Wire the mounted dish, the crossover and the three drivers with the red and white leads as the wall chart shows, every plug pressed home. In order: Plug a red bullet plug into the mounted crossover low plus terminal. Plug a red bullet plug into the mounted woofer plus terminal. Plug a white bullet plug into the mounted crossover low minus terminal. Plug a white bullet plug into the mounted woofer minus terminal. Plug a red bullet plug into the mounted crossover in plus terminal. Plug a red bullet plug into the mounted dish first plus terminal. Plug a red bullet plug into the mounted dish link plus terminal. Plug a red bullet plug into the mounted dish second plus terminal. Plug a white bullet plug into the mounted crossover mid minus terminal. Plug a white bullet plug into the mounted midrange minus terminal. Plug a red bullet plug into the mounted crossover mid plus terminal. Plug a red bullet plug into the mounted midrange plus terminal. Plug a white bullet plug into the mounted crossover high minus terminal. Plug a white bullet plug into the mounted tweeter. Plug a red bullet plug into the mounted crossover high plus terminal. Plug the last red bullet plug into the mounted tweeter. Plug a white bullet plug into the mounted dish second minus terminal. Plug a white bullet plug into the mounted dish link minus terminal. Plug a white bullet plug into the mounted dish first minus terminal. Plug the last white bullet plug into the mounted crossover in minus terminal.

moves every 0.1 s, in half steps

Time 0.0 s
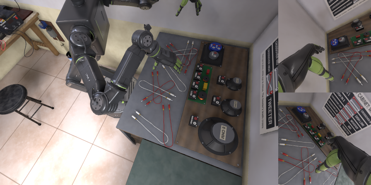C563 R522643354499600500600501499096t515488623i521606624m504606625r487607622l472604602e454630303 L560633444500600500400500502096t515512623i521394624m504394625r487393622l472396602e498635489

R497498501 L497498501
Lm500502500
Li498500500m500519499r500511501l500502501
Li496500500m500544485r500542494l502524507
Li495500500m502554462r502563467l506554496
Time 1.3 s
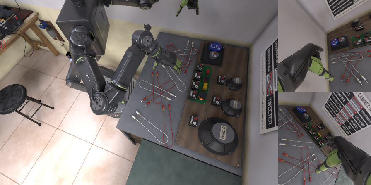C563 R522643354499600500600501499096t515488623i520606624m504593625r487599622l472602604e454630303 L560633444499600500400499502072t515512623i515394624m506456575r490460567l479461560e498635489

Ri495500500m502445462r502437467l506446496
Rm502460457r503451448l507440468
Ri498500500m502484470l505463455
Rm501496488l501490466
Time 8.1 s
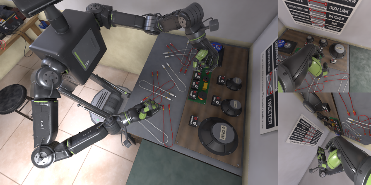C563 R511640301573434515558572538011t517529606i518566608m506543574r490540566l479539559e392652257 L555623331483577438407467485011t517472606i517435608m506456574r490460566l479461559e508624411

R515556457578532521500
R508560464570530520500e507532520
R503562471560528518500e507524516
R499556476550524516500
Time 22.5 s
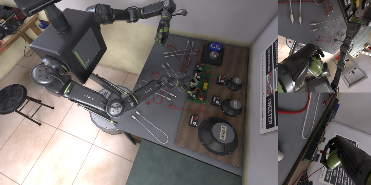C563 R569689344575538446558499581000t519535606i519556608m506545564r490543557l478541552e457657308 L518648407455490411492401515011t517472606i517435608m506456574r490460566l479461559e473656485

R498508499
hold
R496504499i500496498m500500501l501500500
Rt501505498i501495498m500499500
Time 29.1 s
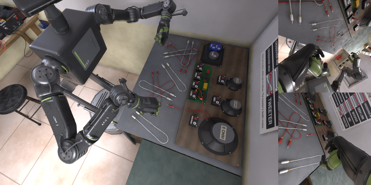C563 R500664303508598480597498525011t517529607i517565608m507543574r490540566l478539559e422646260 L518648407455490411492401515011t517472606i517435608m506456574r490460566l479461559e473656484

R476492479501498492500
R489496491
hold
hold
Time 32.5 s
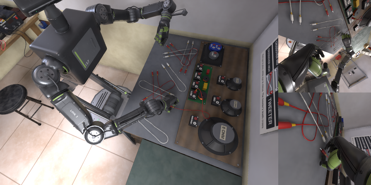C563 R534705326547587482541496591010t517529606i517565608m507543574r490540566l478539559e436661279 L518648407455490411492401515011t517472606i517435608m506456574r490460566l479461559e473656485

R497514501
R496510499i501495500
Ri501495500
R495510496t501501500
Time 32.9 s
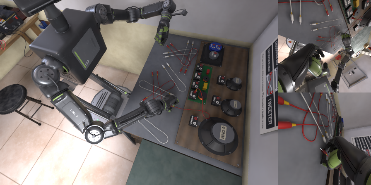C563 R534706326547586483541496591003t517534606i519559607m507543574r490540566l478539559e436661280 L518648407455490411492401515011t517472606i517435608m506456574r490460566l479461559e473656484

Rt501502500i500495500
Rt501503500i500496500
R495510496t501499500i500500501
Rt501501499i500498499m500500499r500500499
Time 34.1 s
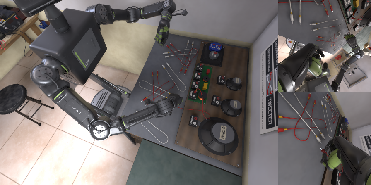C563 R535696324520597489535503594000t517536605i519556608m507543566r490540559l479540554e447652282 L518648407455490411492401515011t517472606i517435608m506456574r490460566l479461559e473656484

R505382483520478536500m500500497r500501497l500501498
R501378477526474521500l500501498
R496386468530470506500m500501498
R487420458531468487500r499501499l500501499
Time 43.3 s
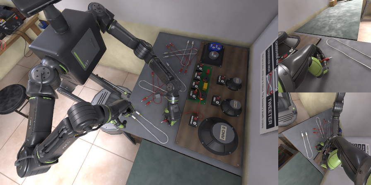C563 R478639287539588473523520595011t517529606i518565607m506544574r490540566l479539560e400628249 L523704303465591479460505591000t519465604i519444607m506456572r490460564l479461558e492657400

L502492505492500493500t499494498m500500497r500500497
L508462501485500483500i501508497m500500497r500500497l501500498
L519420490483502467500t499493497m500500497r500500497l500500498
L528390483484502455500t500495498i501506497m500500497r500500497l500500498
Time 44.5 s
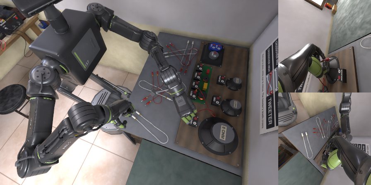C563 R478639287539588473523520595011t517529606i518565607m506544574r490540566l479539560e400628249 L547665296553582477494531595000t518465606i519444608m506455564r490458557l478459552e501643404

L546498514519506443500t500496498
L546512521521506444500t500497498
L544532529524506445500t500496498i501504498
L542544530525506450500
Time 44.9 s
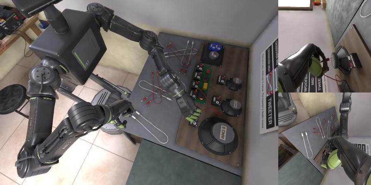C563 R479639287539588473523520595011t517529606i518565607m506544574r490540566l479539560e400628249 L559667300581557485508515599000t518465606i519444608m506455564r490458557l478459552e501644405

L533542526521504463500
L521532517516500476500
L510518508509498489500
L502508505
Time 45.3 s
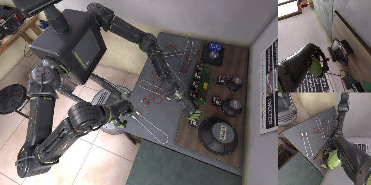C563 R479639287539588473523520595011t517529606i518565607m506544574r490540566l479539560e400628249 L565674304591541491510500599000t518465606i519444608m506455564r490458557l478459552e500647405

L499498504501500498500
hold
L499498502
hold
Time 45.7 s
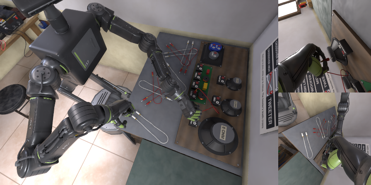C563 R478639287539588473523520595011t517529606i518565607m506544574r490540566l479539560e400628249 L565674304591540491510500599000t518465606i519444608m506455564r490458557l478459552e500647405

hold
hold
hold
hold
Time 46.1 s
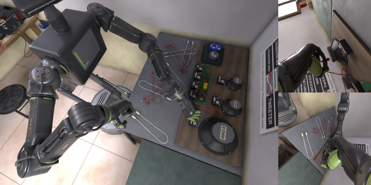C563 R479639287539588473523520595011t517529606i518565607m506544574r490540566l479539560e400628249 L565674304591540491510500599000t518465606i519444608m506455564r490458557l478459552e500647405

L500510500493500501500
L501524498488500502500
L501536498491500501500t501496498
L501538498
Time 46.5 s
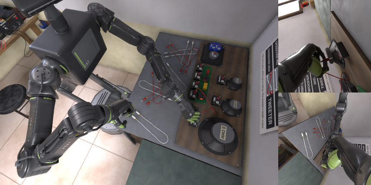C563 R479639287539588473523520595011t517529606i518565607m506544574r490540566l479539560e400628249 L565680303591541488510506599000t519465606i519444608m506455564r490458557l478459552e497651404

L499532502
L497522503
L497512503
L499510502
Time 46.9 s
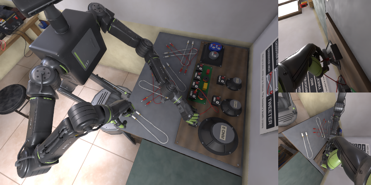C563 R478639287539588473523520595011t517529606i518565607m506544574r490540566l479539560e400628249 L565685303591540488510506599000t519465606i519444608m506455564r490458557l478459552e495654402

L499508502
L499508504
L499504504
hold
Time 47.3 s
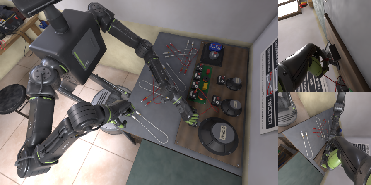C563 R478639287539588473523520595011t517529606i518565607m506544574r490540566l479539560e400628249 L565686303591540488510506599000t518465606i519444608m506455564r490458557l478459552e494655402

Lt502495498i501505497m500500499
Lr500499499
Lt502493497i501506497
Li501507497m500500499l500500499
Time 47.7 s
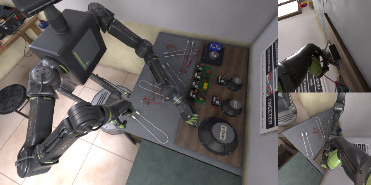C563 R478639287539588473523520595011t517529606i518565607m506544574r490540566l479539560e400628249 L565687303591540488510506599000t519465606i519445608m506455563r490457556l478459552e494655402

L499500502t502492496i501508496
L499492504
L497484503
L496484505t501493497i501506497
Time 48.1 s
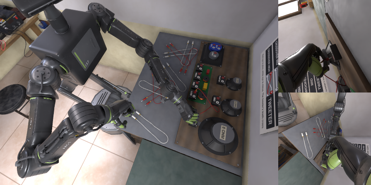C563 R479639287539588473523520595011t517529606i518565607m506544574r490540566l479539560e400628249 L565685303591540488510506599000t520465606i519445608m506455563r490457556l478459551e495655402

L493490506t500496498i500503498
hold
Lm500500501l501500501
L499498502r500500501
Lt500497498
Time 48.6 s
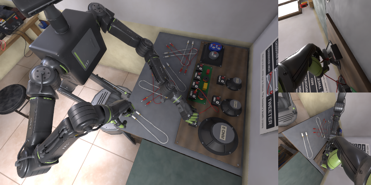C563 R478639287539588473523520595011t517529606i518565607m506544574r490540566l479539560e400628249 L564685304591540489510506599000t520465606i519445608m506455564r490457557l479459552e495655403

hold
L500498506
L501500509
L501502507
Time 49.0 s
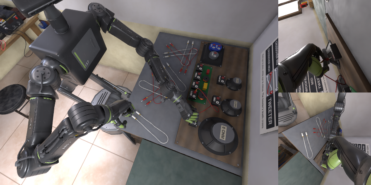C563 R478639287539588473523520595011t517529606i518565607m506544574r490540566l479539560e400628249 L565685304591540488510506599000t519465606i519445608m506455564r490457557l479459552e495655404

L500506504
L499508502
L497508501
hold
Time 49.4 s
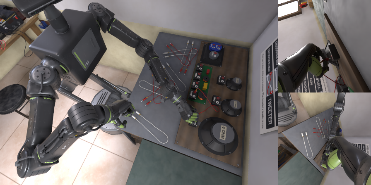C563 R478639287539588473523520595011t517529606i518565607m506544574r490540566l479539560e400628249 L565687304591540488510506599000t519465605i519445608m506455564r490457557l479459552e494656403

L499504504t501496498
Lt501495498i501504498
Li501505498r499500499
Lt501493497i501506497m500500499l500500499
Li501507497
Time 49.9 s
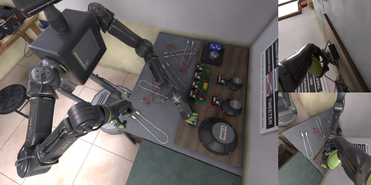C563 R478639287539588473523520595011t517529606i518565607m506544574r490540566l479539560e400628249 L565687304591540488510506599000t519465606i519445608m506455563r490457557l478459552e494656403

L499500504t501492496i501507496
L499492504
L499486504t502491496i502509496e509486504
L504484500t501492497i501507497
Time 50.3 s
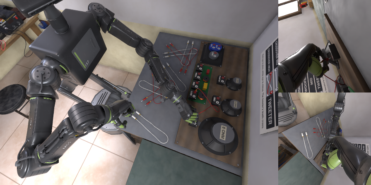C563 R479639287539588473523520595011t517529606i518565607m506544574r490540566l479539560e400628249 L565686305591540489510506599000t519465606i519445608m507455563r490457556l478459551e495655404

L510490496t501495498i501505498
L508496497t500496498i500504498
Lm500500501l500500501
Lr500500501
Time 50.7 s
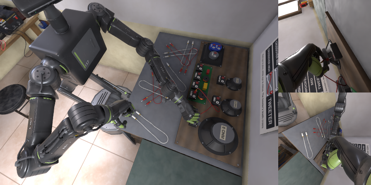C563 R478639287539588473523520595011t517529606i518565607m506544574r490540566l479539560e400627249 L566685303591540488510506599000t519465606i519445609m507455563r490457556l478459551e496653402

hold
hold
L499498502
L500498500
L500502500
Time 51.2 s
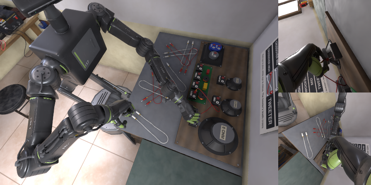C563 R478639287539588473523520595011t517529606i518565607m506544574r490540566l479539560e400627249 L566685303591540489510506599000t519465606i519445609m507455564r490457557l478459552e495653402

L499506502
L499508504
L499508502
hold
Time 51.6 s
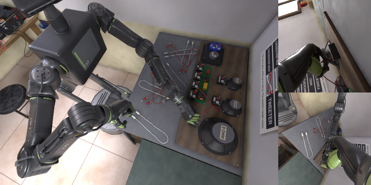C563 R478639287539588473523520595011t517529606i518565607m506544574r490540566l479539560e400627249 L567687303591540488510506599000t519465606i519445609m507455564r490457557l478459552e495654401

hold
hold
L496502500t501493496i501506497m500500501
L493506497t501491495i502508496
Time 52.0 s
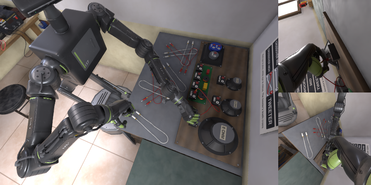C563 R478639287539588473523520595011t517529606i518565607m506544574r490540566l479539560e400627249 L566687303591540488510506599000t519465606i519445609m507455564r490457557l478459552e494654401

L490510498t501490495i502509495m500500499r500500499
L490514503t502488494i502510494l501500499
L496516505t503486492i502512492
L500518504t504485491i502514491
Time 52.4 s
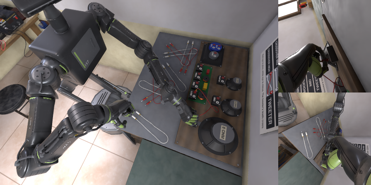C563 R478639287539588473523520595011t517529606i518565607m506544574r490540566l479539560e400627249 L565689303591540488510506599000t517465606i520445609m507455563r490457556l478459551e493656400

L502518501t504483490i502515490
L500520500t505481489i504517489
L497520501e496502494
L495522502e499500497
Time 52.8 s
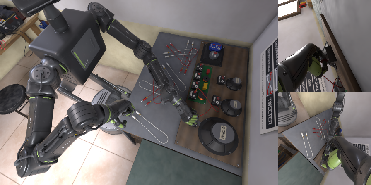C563 R478639288539588473523520595011t517529606i518565607m506544574r490540566l479539560e400628249 L565690303591540488510506599000t516465606i519445609m507455563r490457556l478459551e493656399

L498522506
L500520506
L500520504
L499518502
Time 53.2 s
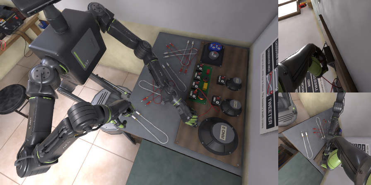C563 R478639287539588473523520595011t517529606i518565607m506544574r490540566l479539560e400628249 L566692303591540488510506599000t516465606i519445609m507455563r490457556l478459551e493656399

hold
hold
hold
R524498510500492494500 L499502504t503490495i502509495
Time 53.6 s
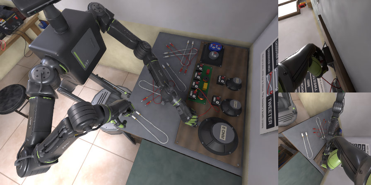C563 R478639287539588473523520595011t517529606i518565607m506544574r490540566l479539560e400628249 L566693303591540488510506599000t517465606i519445609m507455563r490457556l478459551e492656399

R550496520503482486500 L499494504t500501500i500501500
R580496532504474480500 L499494504t500503500i500498500
R598492540504466474500 L496492505t499504500i499496500
R609492546505464472500 L484484507t499504501i499496500
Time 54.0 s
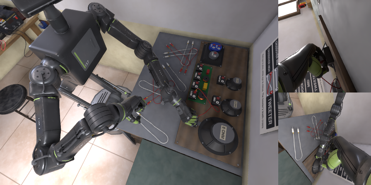C563 R495638293555582484507515599011t517529606i518565607m506544574r490540566l479539560e413632253 L565692303591540488510506599003t517468606i518443609m507455563r490457556l478459551e493656400

R611492545505466472500 L472472506t500501500e514494523
R609492544505466472500 L469462507t501498499i500496499m500501505r500501502l500500503
R606492541505468472500 L473454508496500500500t501498499i500497499m500502507r500502507l500501503
R583496534502476479500 L472452521477496508500i500498499m500501508l501502506
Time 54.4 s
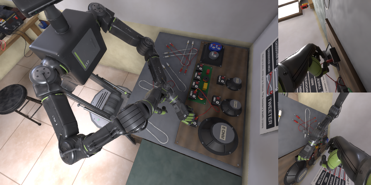C563 R519637303572570504484511598011t517529606i518565607m506544574r490540566l479539560e431637262 L560685304591540488510507599005t517468606i518439608m507457567r490459559l478459553e496655406

R553496524500486485500 L470448537456490517500t500503500i499496499m500500506r500501503l500501503
R525496512499494491500 L463444554448482522500m500499504r500500502l500500503
L455440564451476525500r500500502l500500502
L451440573455468527500e467550549
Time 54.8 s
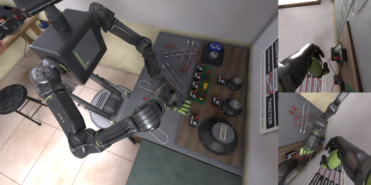C563 R527636306576565509479512597011t517529606i518565607m506544574r490540566l479539560e437637265 L552674314585549483495540592010t517471606i517435607m507456573r490460564l478460558e492666419

R497498501500500500500 L451442577458464528500m500500501r500500502
L456446577462460530500l501500501
L462452577465456529500
L470458574467454528500
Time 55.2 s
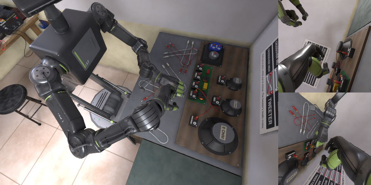C563 R527636306576565509479512597011t517529606i518565607m506544574r490540566l479539560e437637265 L542664331577562490462559571010t517471606i517435607m507456574r490460566l479461559e484675425

L476462575468454530500e479516487
L486466572469454528500e500498489
L497470572470452527500e515486491
L506474569470450527500e511490483
